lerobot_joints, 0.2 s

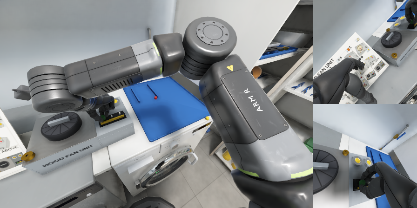R joints 126 1 -102 97 84 -92 115, 460 65 128, 0 0 -100, 93 -37 0, 11, tips 16 33 124, 24 60 126, 6 59 125, -10 43 56, -22 42 51. L joints 125 100 -76 124 97 -92 20, 331 422 204, 0 0 -100, -100 9 0, 96, tips 15 12 123, 21 -106 124, 4 -106 125, -13 -107 122, -28 -104 102. Torso joints 205. Base. Head -20 35. Camera 141 -27 446, 69 -28 -67, -34 -94 5
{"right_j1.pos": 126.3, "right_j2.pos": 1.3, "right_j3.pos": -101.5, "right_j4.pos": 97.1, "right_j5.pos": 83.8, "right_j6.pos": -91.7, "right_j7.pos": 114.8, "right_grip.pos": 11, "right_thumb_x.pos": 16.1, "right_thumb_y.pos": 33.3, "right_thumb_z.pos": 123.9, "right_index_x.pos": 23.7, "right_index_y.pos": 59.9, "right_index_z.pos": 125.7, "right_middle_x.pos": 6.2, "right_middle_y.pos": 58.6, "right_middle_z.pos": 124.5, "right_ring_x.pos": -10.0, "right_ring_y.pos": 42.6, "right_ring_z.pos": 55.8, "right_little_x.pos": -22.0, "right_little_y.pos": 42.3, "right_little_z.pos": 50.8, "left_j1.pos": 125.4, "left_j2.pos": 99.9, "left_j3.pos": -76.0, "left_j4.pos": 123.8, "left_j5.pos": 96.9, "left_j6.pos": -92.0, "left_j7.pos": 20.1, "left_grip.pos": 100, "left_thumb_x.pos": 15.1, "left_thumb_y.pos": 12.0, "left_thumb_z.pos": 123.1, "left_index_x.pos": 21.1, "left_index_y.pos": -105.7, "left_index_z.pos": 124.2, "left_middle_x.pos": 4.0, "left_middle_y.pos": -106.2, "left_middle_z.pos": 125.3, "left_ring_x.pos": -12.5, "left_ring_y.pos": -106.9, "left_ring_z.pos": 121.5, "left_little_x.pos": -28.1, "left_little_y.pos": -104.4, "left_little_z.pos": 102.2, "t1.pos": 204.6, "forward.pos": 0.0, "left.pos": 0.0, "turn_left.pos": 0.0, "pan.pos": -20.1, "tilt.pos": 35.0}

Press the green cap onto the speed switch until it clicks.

{"right_j1.pos": 126.2, "right_j2.pos": 1.2, "right_j3.pos": -101.7, "right_j4.pos": 97.0, "right_j5.pos": 83.7, "right_j6.pos": -91.6, "right_j7.pos": 114.8, "right_grip.pos": 0, "right_thumb_x.pos": 18.1, "right_thumb_y.pos": 49.3, "right_thumb_z.pos": 118.4, "right_index_x.pos": 21.4, "right_index_y.pos": 49.6, "right_index_z.pos": 122.4, "right_middle_x.pos": 6.0, "right_middle_y.pos": 54.1, "right_middle_z.pos": 122.6, "right_ring_x.pos": -10.2, "right_ring_y.pos": 42.7, "right_ring_z.pos": 55.7, "right_little_x.pos": -21.3, "right_little_y.pos": 41.4, "right_little_z.pos": 51.5, "left_j1.pos": 125.4, "left_j2.pos": 99.9, "left_j3.pos": -76.0, "left_j4.pos": 123.9, "left_j5.pos": 96.9, "left_j6.pos": -92.1, "left_j7.pos": 20.2, "left_grip.pos": 100, "left_thumb_x.pos": 15.1, "left_thumb_y.pos": 12.0, "left_thumb_z.pos": 123.1, "left_index_x.pos": 21.1, "left_index_y.pos": -105.6, "left_index_z.pos": 124.2, "left_middle_x.pos": 4.0, "left_middle_y.pos": -106.2, "left_middle_z.pos": 125.3, "left_ring_x.pos": -12.5, "left_ring_y.pos": -106.9, "left_ring_z.pos": 121.5, "left_little_x.pos": -28.1, "left_little_y.pos": -104.4, "left_little_z.pos": 102.2, "t1.pos": 204.6, "forward.pos": 0.0, "left.pos": -0.1, "turn_left.pos": 0.0, "pan.pos": -20.0, "tilt.pos": 35.0}
